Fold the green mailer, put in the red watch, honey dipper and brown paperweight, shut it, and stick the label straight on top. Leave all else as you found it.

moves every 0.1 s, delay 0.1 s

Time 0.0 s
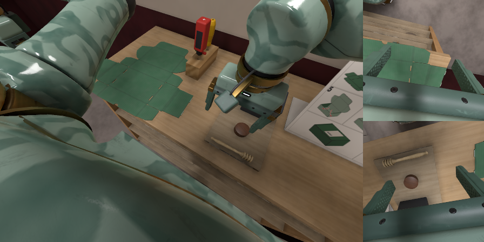C561 R531573294499600500417499556110e595517260 L395569338500600500417500556110e464529344 E533561

hold
R500497499e500494498 L500497499
R500491499e497483496 L499491499e500491498
R499483499e496472493 L499483499e499483496
R499476498e495468491 L499477498e499477494
R500475499e495468491 L500476499501500500500e500476493
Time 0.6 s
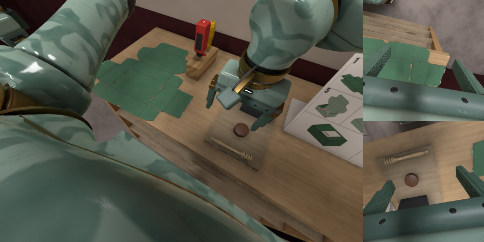C562 R531571295499600501417499556110e595514259 L395567339500600500417500556110e465529344 E533561

R500477499e495470492 L500477499e500478493
R500478500e495471493 L500477500e500478494
R500479500e496474494 L500479500e500480495
R500480500e496477494 L500481500e500481495
R500484499e497480496 L500484500e500484496
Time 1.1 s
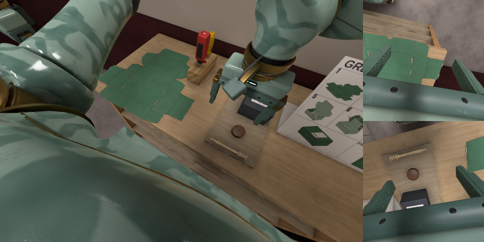C561 R534571298499600501417499556110e594510259 L398567343500600501417499556110e467528344 E533561

R500483499e497479496 L500482500e500483495
R500479500e496475495 L500479500e500480495
R500478500e496474495 L500478500e500480495
R501483500e496476496 L500482499e500483496
R501490500e497482497 L501489500499500500500e500489497
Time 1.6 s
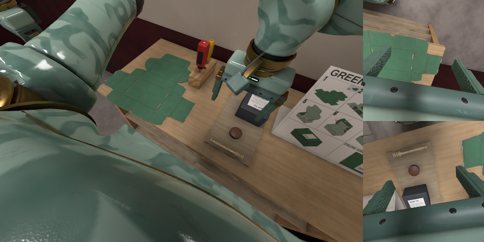C561 R536571301499600501417499556110e594509259 L400567346500600501417499556110e469529345 E533561

hold
hold
L500499500
hold
hold
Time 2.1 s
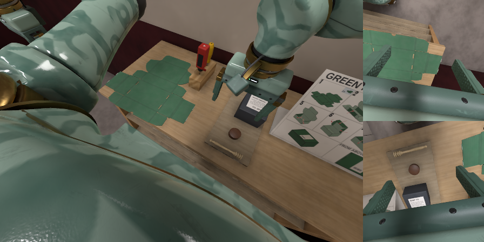C562 R536573302499600500417499556110e594507259 L400569347500600500417500556110e470529344 E533561

hold
B500504500
B499509501
B498514501
B498519502
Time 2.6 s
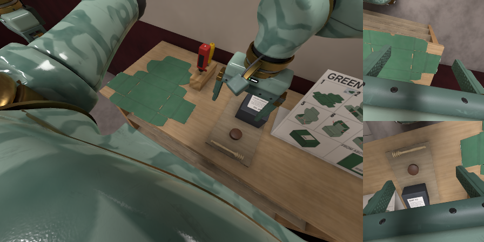C561 R536573302499600501417499556110e594507259 L400568347500600500417500556110e470529344 E533561

B498524502
B497528503
B497532503
B496537504
B496541504
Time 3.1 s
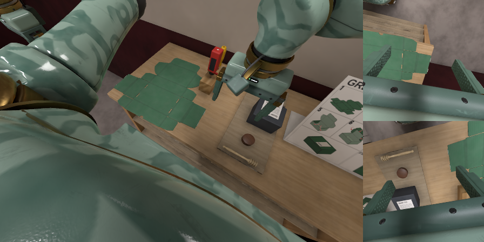C561 R536573302499600501417499556110e596507258 L400568347500600500417500556110e471529344 E533561

B495544504
B496546504
B495548505
B495550505
B495551505
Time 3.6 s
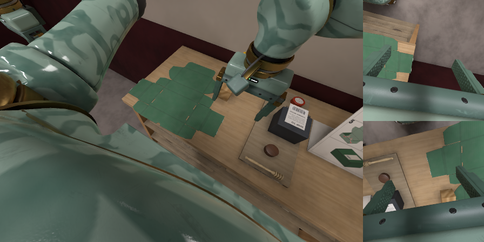C561 R536573302499600501417499556110e596507258 L400569347500600500417500556110e472529343 E533561

B495552505
B495552505
B495552505
B495551505
B495549504
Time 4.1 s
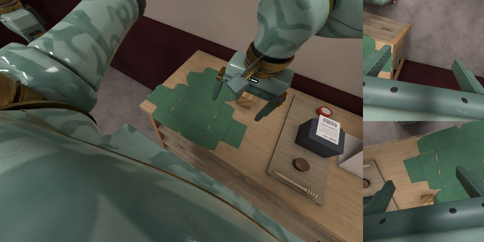C561 R536573302499600501417499556110e597507258 L400569347500600500417500556110e472529343 E533561

B495547504
B495545504
B495542504
B496538504
B497535504
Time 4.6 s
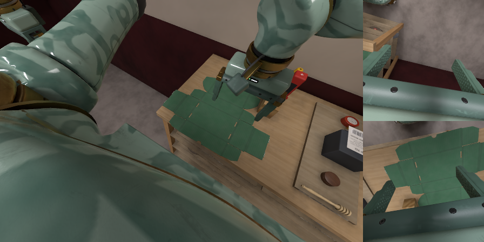C562 R536573302499600500417499556110e596507258 L400569347500600500417500556110e472529343 E533561

B497531503
B497526502
B498521502
B499516502
B499511501
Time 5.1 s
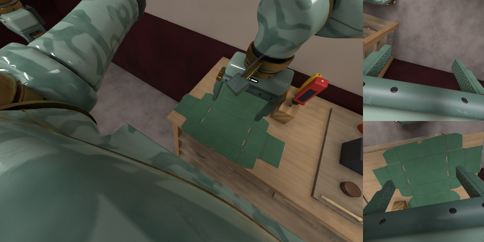C561 R536573302499600501417499556110e595507259 L400569347500600500417500556110e471529344 E533561

hold
hold
hold
hold
hold
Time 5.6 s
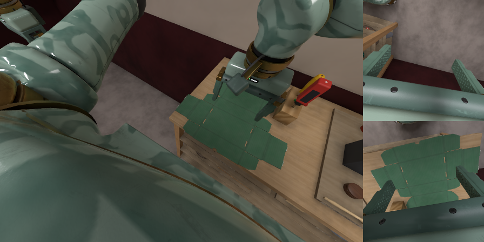C561 R536573302499600501417499556110e594507259 L400568347500600500417500556110e469529345 E533561

hold
hold
hold
R494490496500503507482 L497497500495502506490
R488478492500507515463 L494495501490505514480
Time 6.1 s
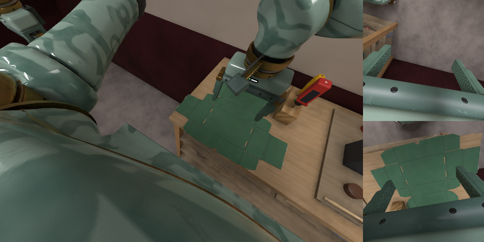C561 R536573302499600501417498556107e594507259 L400568347499600500417500557110e470529345 E533561

R486464486499514526500 L492490502482509524500
R489455483497520534482 L492486504476512531490
R497455483494525538500 L495483509473514536500
R505461487491526538482 L498483512472515537490
R511469491487527537500 L502483516473515538500
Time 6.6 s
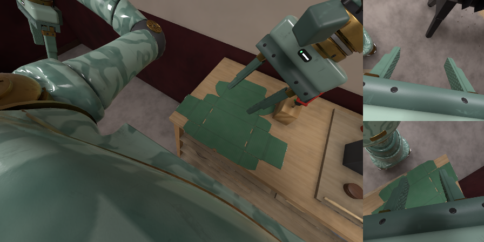C561 R532553295449586506449465579041e610516247 L397563349450581470434486574070e478551340 E533561

R516475494484528536481 L505483518473516538490
R520481498482528534500 L511483521474516538500
R523485501481527534482 L516484523475517538490
R525490506480527533500 L521485526475518539500
R526494509479526533500e508530459 L526488528475518539500
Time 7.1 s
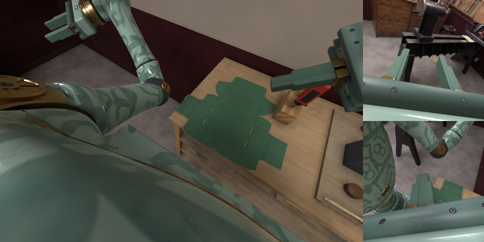C561 R542542293414545522514479597000e624538225 L402555360406514470468491594050e479583324 E533561

R526497513477526533500 L533491530476519538500
R527501517477525533500 L539494531476520538500
R527505520477524533500 L547499532476522537500
R528509521477524533500 L554504532476523537500
R528512523477523533500 L561509530477523537500
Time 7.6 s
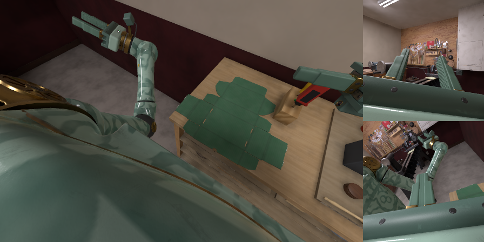C561 R556543301415507552551536578000e626552207 L422552375417446513501522598050e465605303 E533561

R528516524476523533500 L566514528477524537500
R528519525477522533500 L571518525477525536500
R528522525477522533500 L575522522478525536500
R529524525477523534500 L577525517480526535500
R529526524477523534500 L577528513481526534500
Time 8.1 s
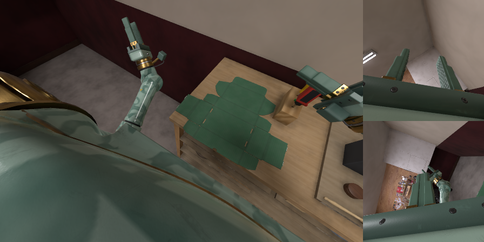C561 R572552314444491582534588533000e623562200 L458561387478425563513562578050e444612288 E533561

R529529522478523534500 L577530508482526533500
R528531519478522534500 L577532503483526532500
R527533517478523534500 L576534497483526532500
R526533514479523534500 L574536492483527532500
R524534510479524534500 L571537486483527532500
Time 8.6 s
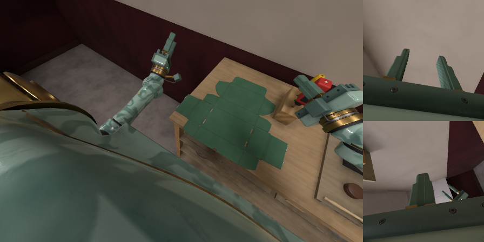C561 R587569324484504599477597493000e620569201 L498577388547455576500586551050e428609290 E533561

R522535507479524533500 L568538480482527532500
R520536504478524533500 L565540473481528534500
R519536501478525532500 L559540468480527535500e501478545
R518536497478526531500 L550539462479525536500e509475548
R516537493477527530500 L541537457478524537500e520474549
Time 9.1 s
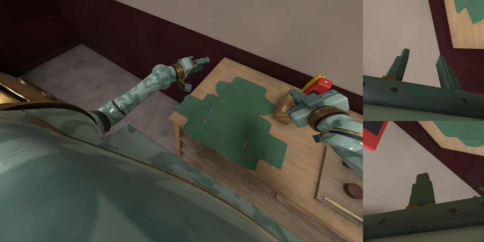C561 R598587326514540591421560486000e616576208 L532598375587517546467589530050e425601305 E533561

R514536489477528529500 L533533450479522539500
R512534486476529528500 L525528446481521541500
R512531482475530526500 L517521443485521542500
R510528479474530524500 L509514442490522543500
R508523476473530522500 L501506446497522543500
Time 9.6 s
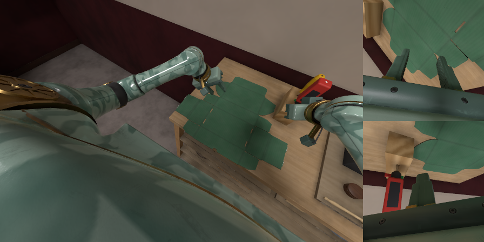C561 R605605318521580556403512519000e612579219 L546615346560580500423557528050e442589326 E533561

R506518475473530520500 L496499455502522541500
R504511478478524514500 L494495470505518533500
R502506484485517509500 L494494483506512523500
R500502491492509504500 L495495492504506512500
hold
